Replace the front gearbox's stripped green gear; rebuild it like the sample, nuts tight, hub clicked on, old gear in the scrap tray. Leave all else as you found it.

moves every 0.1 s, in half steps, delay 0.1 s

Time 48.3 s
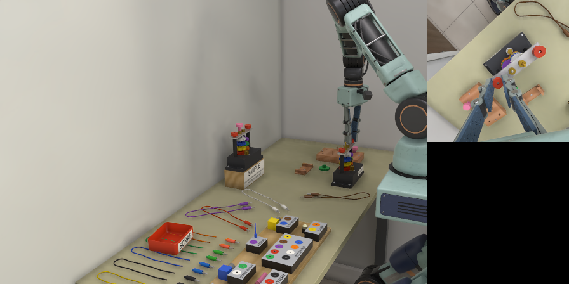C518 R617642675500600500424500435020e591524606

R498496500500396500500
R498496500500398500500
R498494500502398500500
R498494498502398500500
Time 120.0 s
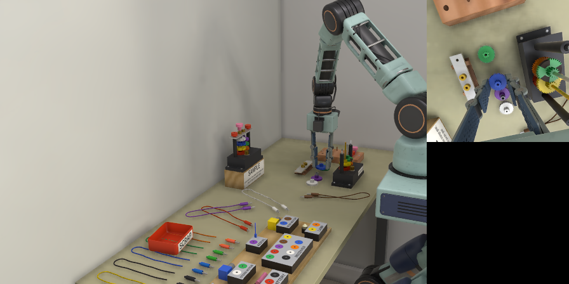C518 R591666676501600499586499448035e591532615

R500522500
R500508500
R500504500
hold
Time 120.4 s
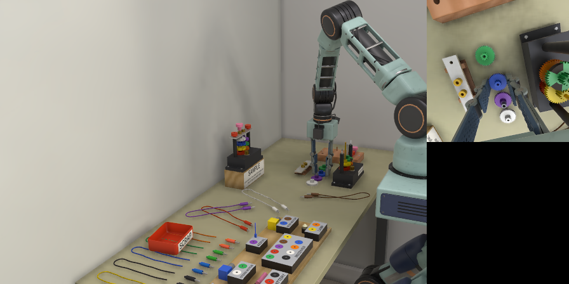C518 R591671676500600500586500448035e590535618

hold
R500502500500500500510
hold
hold
hold
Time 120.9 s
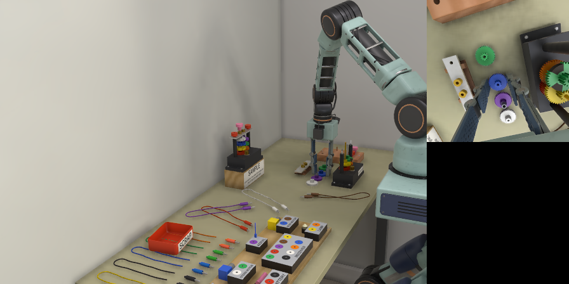C518 R591672676500600500586500448043e591535618

R500490500
R500476500
R500452498
R503428496
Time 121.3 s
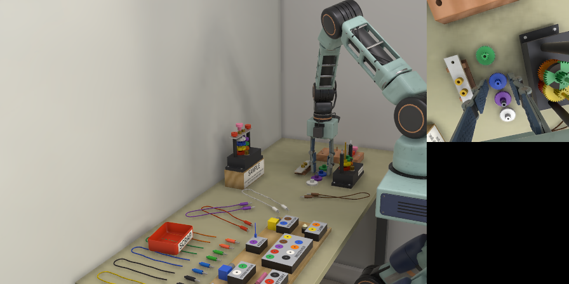C518 R591669676500600500586500448046e591534617

R509412495
R513406494
R524404492
R531406487
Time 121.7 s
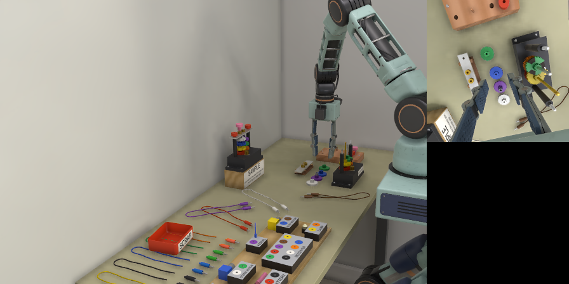C518 R593651675500600500586500448046e594524608

R539416484
R548434480
R550462478
R546494481
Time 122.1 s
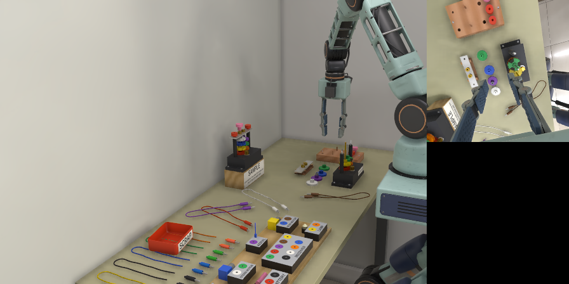C518 R601633672500600500586500448046e602514598

R539532486
R532566489
R522584491
R511582496
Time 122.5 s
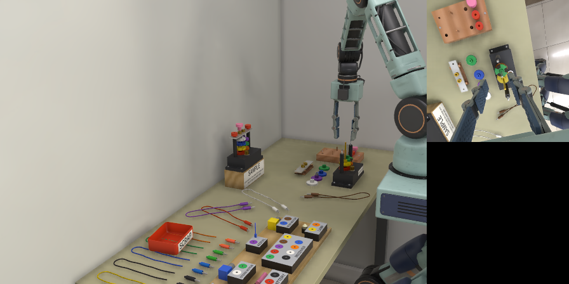C518 R610638668500600500586500448046e605514599

R505568497
R502548498
R500526500
R500510500
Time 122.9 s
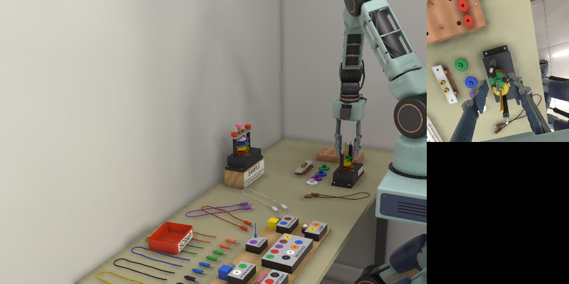C518 R612653667500600500586500448046e603519607

hold
hold
R500500500500500500480
hold
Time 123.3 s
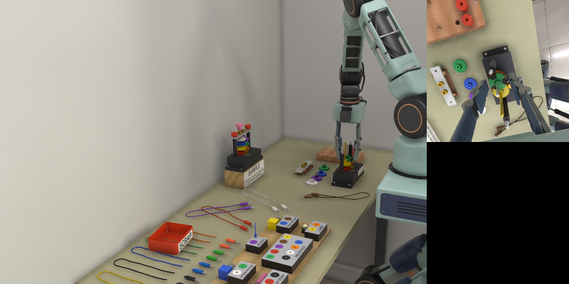C518 R612654667500600500586500448045e603520608

hold
hold
hold
hold
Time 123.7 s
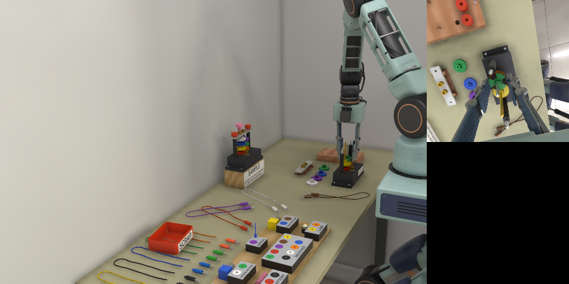C518 R612654667500600500586500448036e603520608

hold
hold
R500484500
R500464500
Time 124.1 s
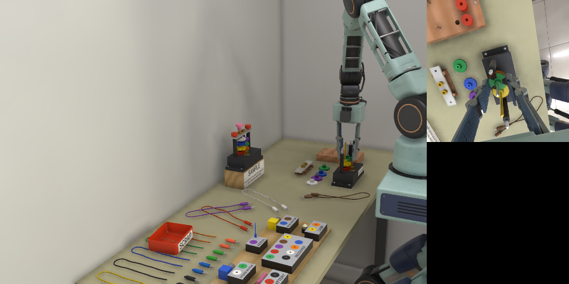C518 R612654667500600500586500448035e603520608

R500436500
R500418500
R498414498500498500500
R493424495500496500500
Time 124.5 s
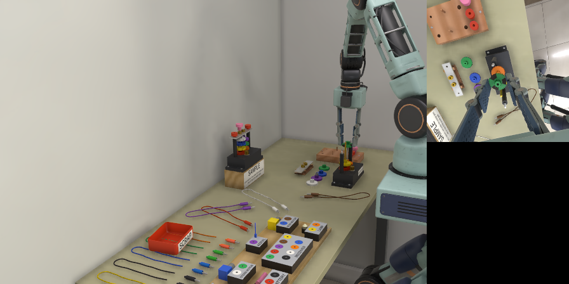C518 R612639667500600500586500448035e605514601

R475438482498492500500
R451448465498488500500
R426462445500484498500
R408474432500480500500
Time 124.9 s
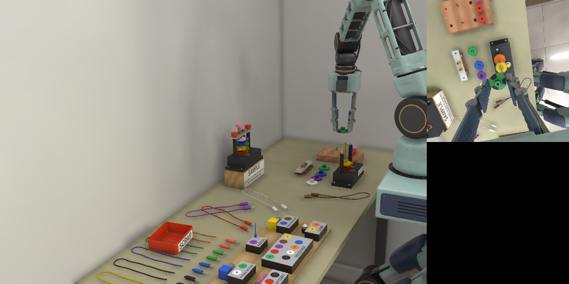C518 R604626662500600500589500455035e608508590

R399482426498476500500
R399490426498474500500
R395496424498472502500
R397498426500474502500
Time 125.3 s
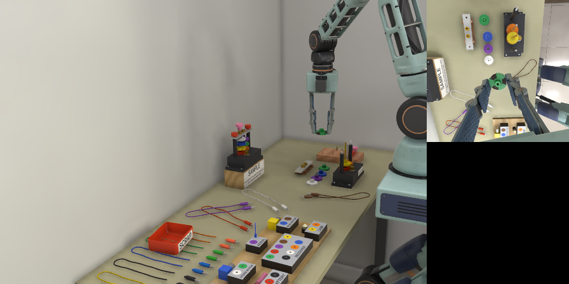C518 R582623646501600501596499472035e609504578

R397502426500472502500
R395506424498470502500
R397508426498472502500
R399508426500472500500
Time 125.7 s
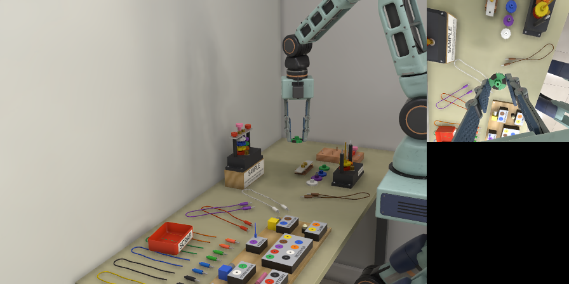C518 R559623629500600500600500494035e606504573

R399510426500470500500
R395514424500468502500
R397516426498470502500e448518485
R397516424498470502500
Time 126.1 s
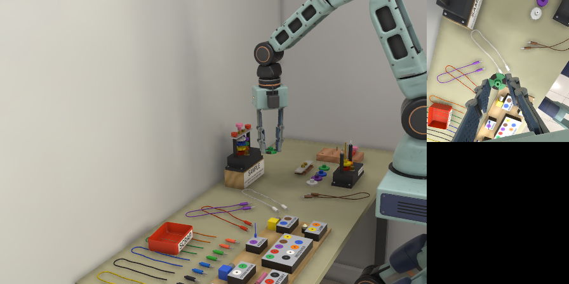C518 R537626613501600500599499517035e597506570

R397518426500470502500
R399520426500470502500
R399524426500470502500
R399526426500470502500
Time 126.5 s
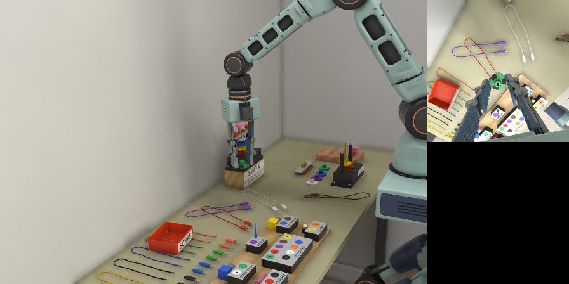C518 R514630596501600500592499539035e584512567

R399528426500470502500
R400530429500472502500
R399534426500474502500
R400538429500476502500
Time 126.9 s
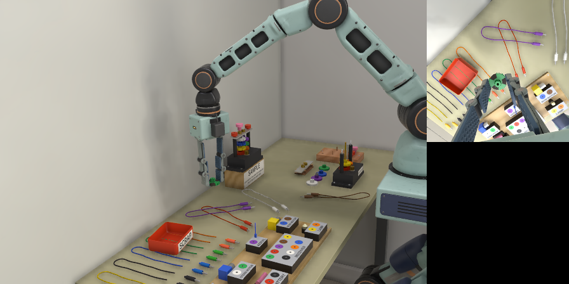C518 R492637580501600500582499558035e569523564

R404546431500476502500
R409554436499478504500
R429562450499482504500
R453564468500486502500
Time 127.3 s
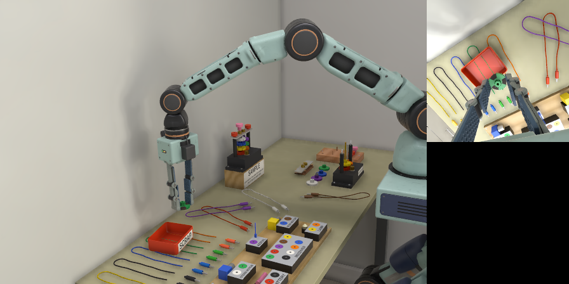C518 R472647565501600500570499571035e553540559

R474572486500492502500
R492578497
R500572502500498502500
R500556502
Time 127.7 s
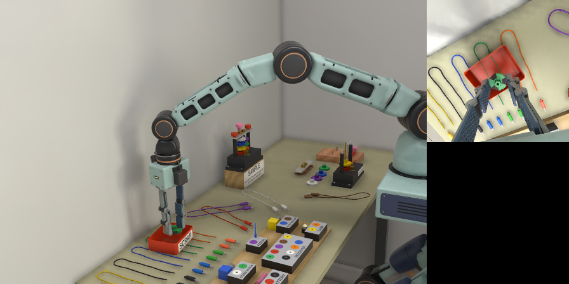C518 R468664562501600500566500575035e546553558

R500536502
R500522502
R500510502
hold
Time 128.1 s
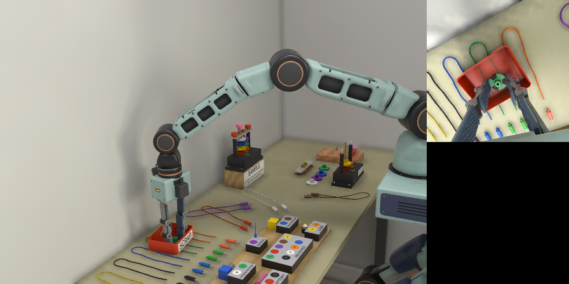C518 R467671562500600500566500575035e544558558

hold
R502502500500500500510
hold
hold
hold
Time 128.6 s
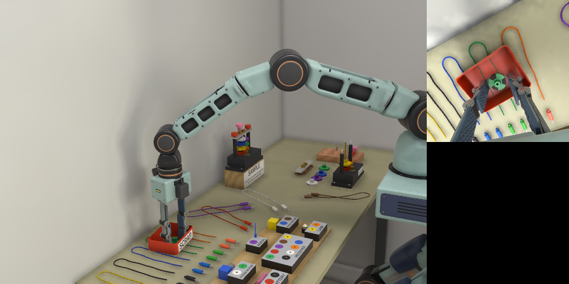C518 R468671562500600500566500575046e544558558

R500492500
R500474500
R500452500
R500428500
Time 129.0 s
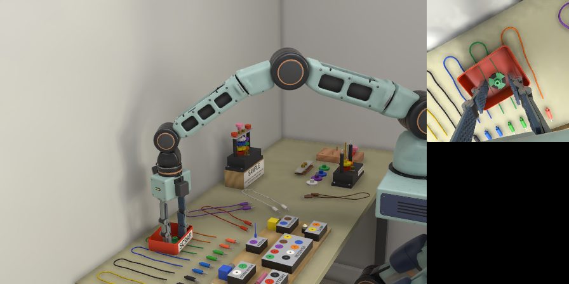C518 R468669562500600500566500575046e545556558

R505424505500504500500
R514436514500506500500
R535448534500510498500
R557456558500516498500
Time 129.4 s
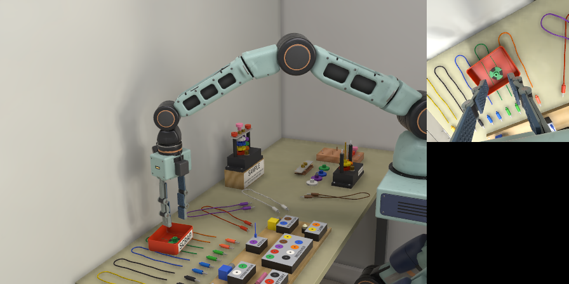C518 R469654564500600500568500574046e549547558

R577466576500522500500
R587476585500524500500
R590486590500526498500
R589492588500526498500
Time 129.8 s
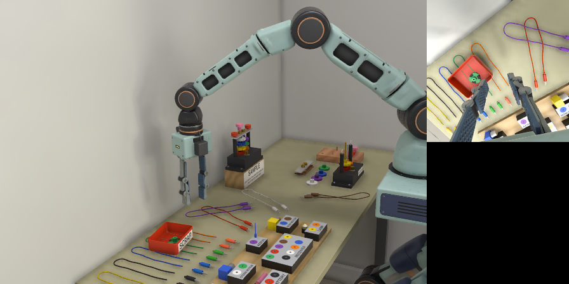C518 R484646579499600500578500563046e560532564

R591496588500526498500
R591498588498528498500
R588502590500530498500
R588502590500530498500
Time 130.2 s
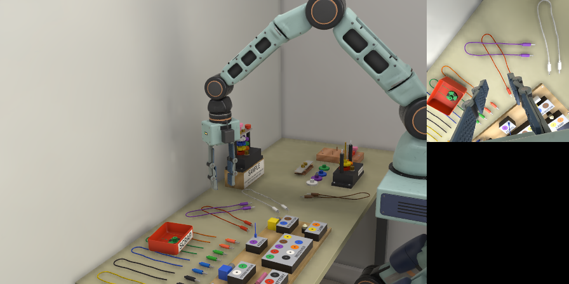C518 R504645598500600500589500545046e570523571

R589502588500530500500
R589506588500530500500
R591508588500530498500
R592508590500530498500
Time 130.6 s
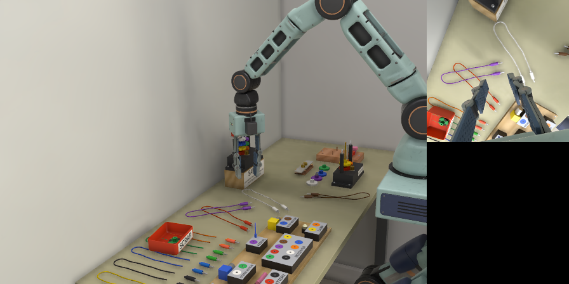C518 R524645618499600500597501523046e578518578

R589508588500530498500
R589510588500530498500
R590510590502530500500
R592512590502532500500
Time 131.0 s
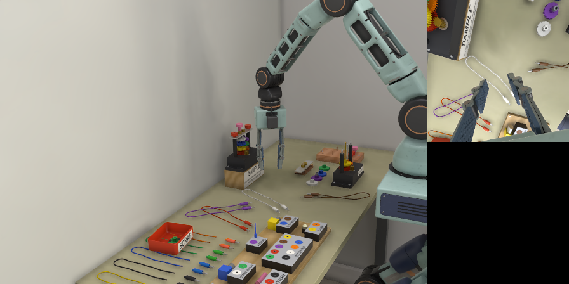C518 R544647637500600499600500500046e584517587

R589512588500530498500
R587512587500528498500
R590512590500528500500
R589514586500526500500
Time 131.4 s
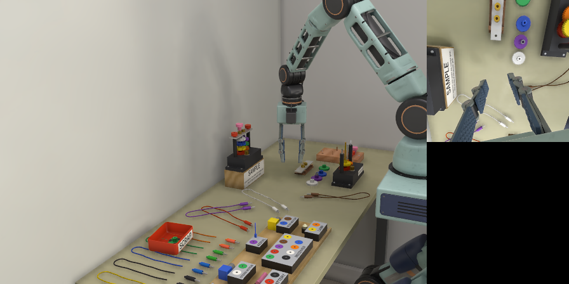C518 R564650658500600500597500477046e588520597

R589516586502524498500
R590516590502524498500
R584516583502522500500
R571514571502518500500
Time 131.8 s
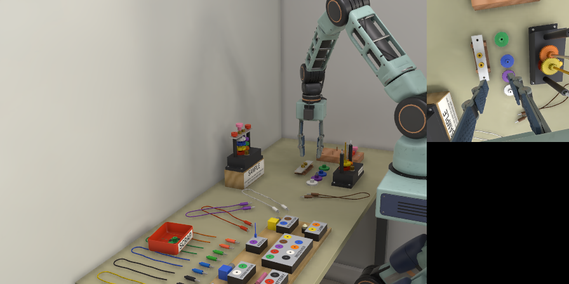C518 R584653677500600500591500459046e593526610

R552512551502512500500
R533510534500508500500
R519506519
R507502507502502498500
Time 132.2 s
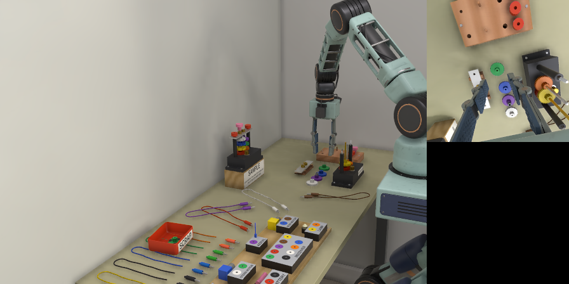C518 R596656689500600499586500449046e597532619

hold
hold
hold
R500522502
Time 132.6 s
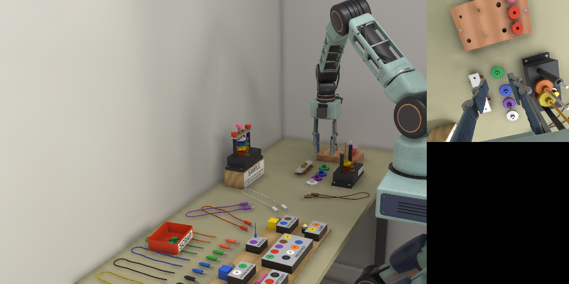C518 R597656690500600500586500448046e597533619

R499544504
R501556504
R502550502
R500538500
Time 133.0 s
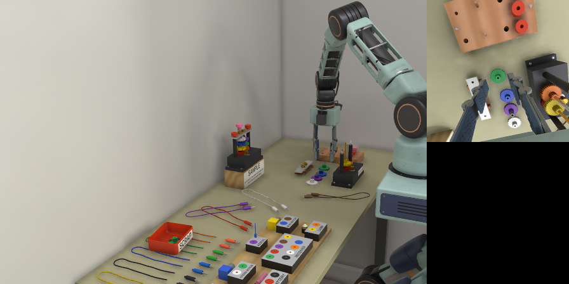C518 R597664690500600500586500449046e597537623

R500524500
R500516500
R500512500
R500506500
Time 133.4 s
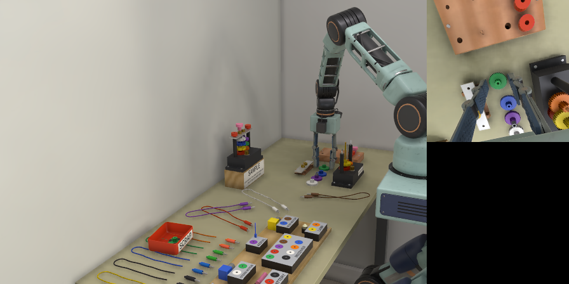C518 R597671690500600500586500449046e596541625

hold
R500500500500500500480
hold
hold
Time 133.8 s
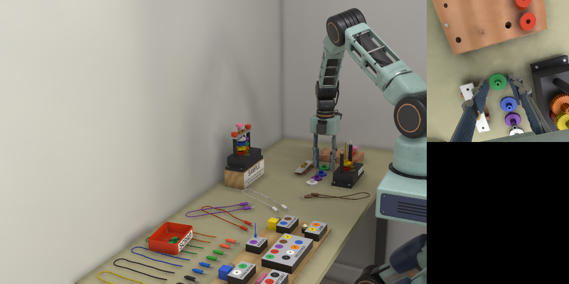C518 R597671690500600500586500449045e596541626

hold
hold
hold
hold
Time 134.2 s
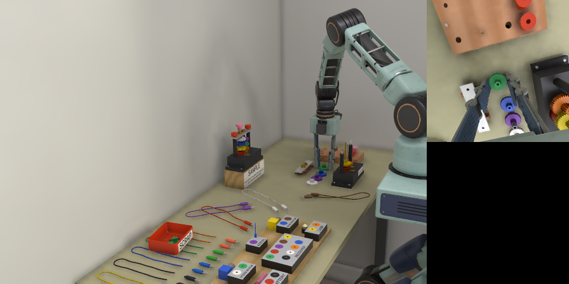C518 R597672690500600500586500449036e596541626

hold
R500480498
R503458496
R508430489
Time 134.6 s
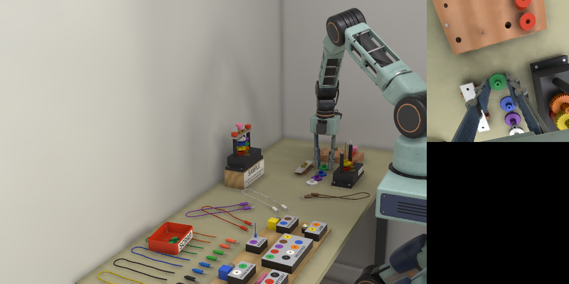C518 R597670690500600500586500449036e596540625

R514412478
R522396465
R530394454
R535398445
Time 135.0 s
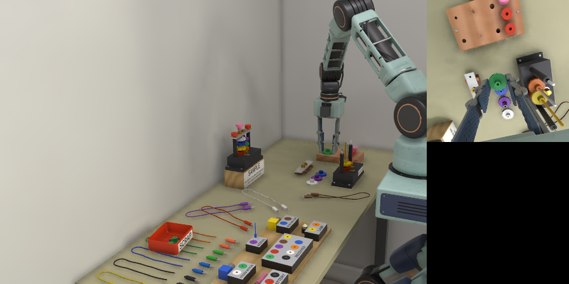C518 R600652686500600501586500449036e599527615

R538410441
R535436445
R532464453
R526498464
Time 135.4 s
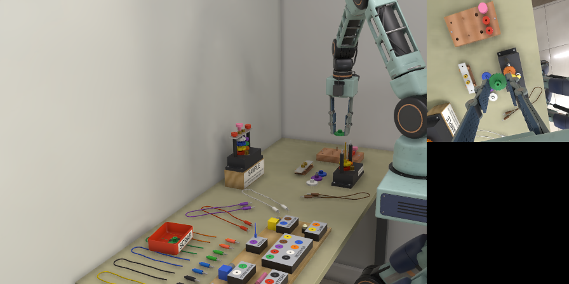C518 R608632674500600501586501449036e607513600

R516522474
R508532487
R503530496
R502520500
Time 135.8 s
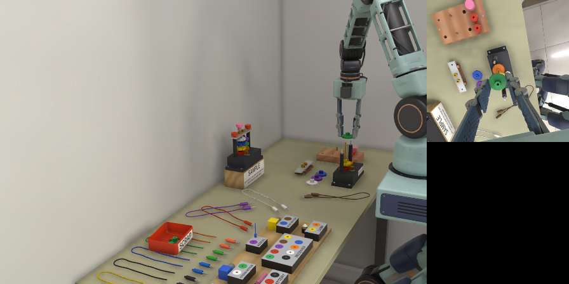C518 R612635668500600500586500449036e608512597

R500514500
hold
R500502500
hold
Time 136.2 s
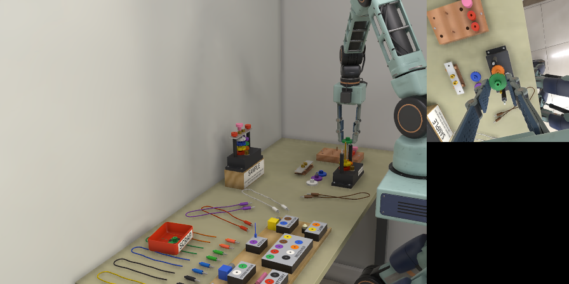C518 R612638668500600500586500449036e608513599

hold
R500504500
R500510500
R500514500
R500514500
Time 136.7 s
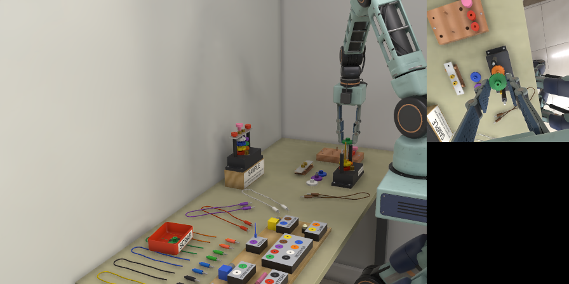C518 R612639668500600500586500449036e608513600

R500524500
R500536500
R500540500
R500538500
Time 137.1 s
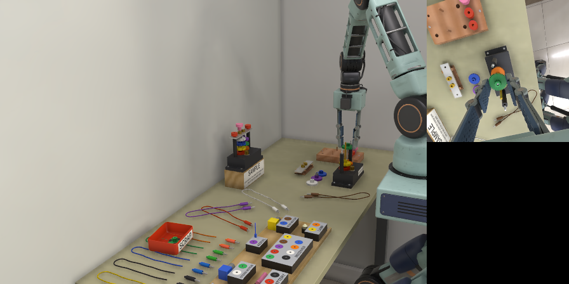C518 R612645668500600500586500449036e607515603

R500536500
R500534500
R500526500
R500514500
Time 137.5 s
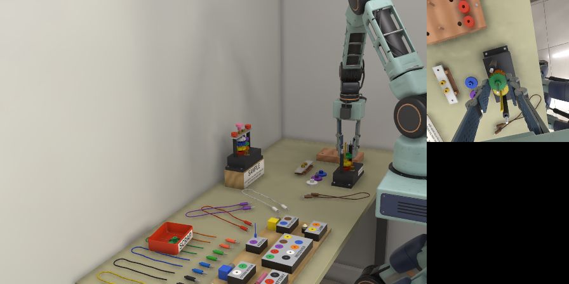C518 R612653667500600500586500449036e605519607

R500506500
hold
hold
R500502500500500500510
hold
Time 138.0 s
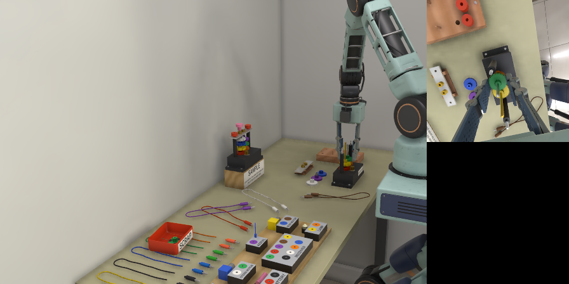C518 R612655667500600500586500449036e605519608

hold
hold
R500490500
R500476500
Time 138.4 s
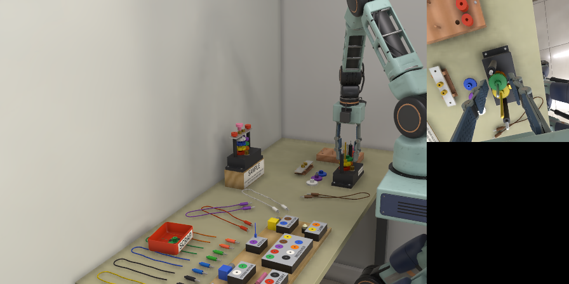C518 R612655667500600500586500449046e605519609

R500456500
R498434502
R489420504
R483412507
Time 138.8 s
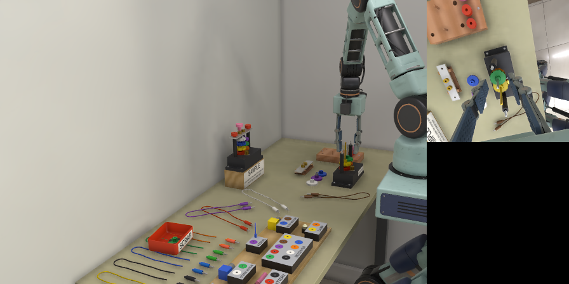C518 R612646668500600500586500449046e607515603

R472426510
R465450514
R456482519
R452514520
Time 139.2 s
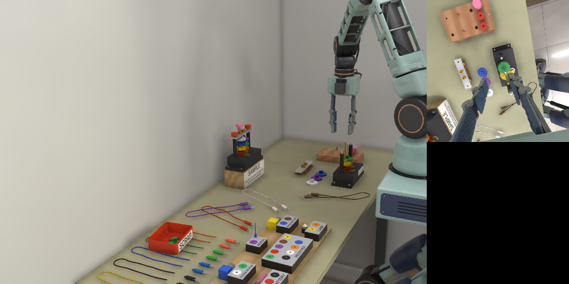C518 R606630670500600500586500449046e607511596

R450544520
R457570517
R465584514
R474592512
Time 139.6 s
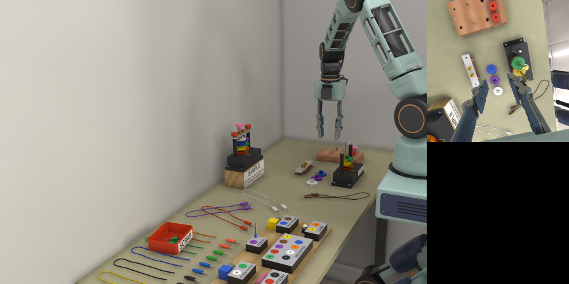C518 R596638674501600500586499449046e600517602

R482588509
R491578505
R496562501
R498544502
